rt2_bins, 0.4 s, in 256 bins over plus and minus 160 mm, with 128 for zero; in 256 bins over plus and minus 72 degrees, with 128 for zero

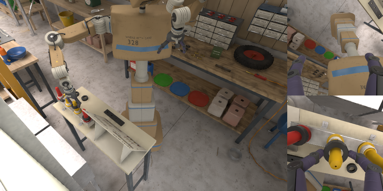R 319 -494 1006, 0 0 -100, -50 -87 0, 50, tips 0 -31 146, 0 35 146. L 291 154 1422, -27 1 -96, 0 -100 0, 126, tips 0 75 146, 0 -74 147. Base. Camera 1129 -61 1962, -68 5 -73, 5 100 2

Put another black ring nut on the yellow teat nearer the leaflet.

0 128 128 104 128 128 128 186 128 128 128 128 128 128 128 128 128 128 128 128 0 128 128 128 128 128 128 128 128 128
